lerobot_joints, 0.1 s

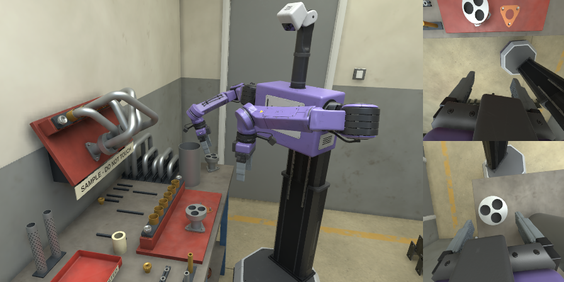R joints 99 127 62 133 -56 -111 -93, 198 -420 929, -24 24 -94, 68 73 1, 94. L joints 109 35 75 117 -48 -96 48, 404 71 1051, 0 0 -100, -87 -50 0, 81. Torso joints 820. Base. Camera 1061 717 1523, -57 -74 -36, -79 61 2
{"right_j1.pos": 99.1, "right_j2.pos": 126.9, "right_j3.pos": 62.3, "right_j4.pos": 132.9, "right_j5.pos": -56.1, "right_j6.pos": -111.2, "right_j7.pos": -93.2, "right_grip.pos": 100, "left_j1.pos": 109.1, "left_j2.pos": 35.3, "left_j3.pos": 75.4, "left_j4.pos": 117.1, "left_j5.pos": -48.3, "left_j6.pos": -96.0, "left_j7.pos": 47.8, "left_grip.pos": 86, "t1.pos": 819.9, "forward.pos": 0.0, "left.pos": 0.0, "turn_left.pos": 0.0}

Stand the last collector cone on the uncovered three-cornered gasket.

{"right_j1.pos": 99.7, "right_j2.pos": 127.5, "right_j3.pos": 57.7, "right_j4.pos": 133.1, "right_j5.pos": -61.5, "right_j6.pos": -107.8, "right_j7.pos": -94.8, "right_grip.pos": 100, "left_j1.pos": 109.1, "left_j2.pos": 35.3, "left_j3.pos": 75.4, "left_j4.pos": 117.1, "left_j5.pos": -48.3, "left_j6.pos": -96.0, "left_j7.pos": 47.8, "left_grip.pos": 86, "t1.pos": 819.9, "forward.pos": 0.0, "left.pos": 0.0, "turn_left.pos": 0.0}
